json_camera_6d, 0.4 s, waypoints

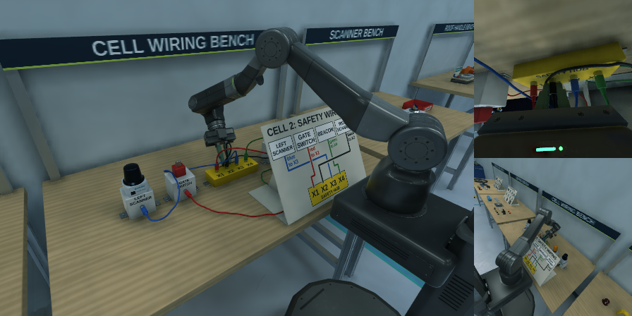R -41 11 952, 26 94 -21, 92 -18 35, 13. Base. Camera 553, 2 -86 -51
{"arm": {"position": [-0.041, 0.011, 0.952], "rotation": [-0.288, 0.287, 0.914, 0.921, -0.179, 0.346], "gripper": 0.013}, "base": [0.000, 0.000, 0.000]}

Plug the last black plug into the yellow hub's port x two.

{"arm": {"position": [-0.041, 0.010, 0.952], "rotation": [-0.289, 0.278, 0.916, 0.921, -0.180, 0.346], "gripper": 0.027}, "base": [0.000, 0.000, 0.000]}
